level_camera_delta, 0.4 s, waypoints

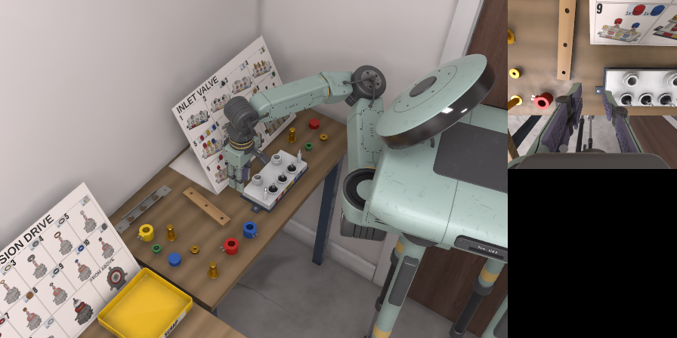R -12 1291 1110, 0 100 0, 58 0 82, 33. Base. Camera 2178, 1 75 66, 100 -2 0

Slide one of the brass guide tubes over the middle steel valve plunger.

R365533428500500501500 B500500500
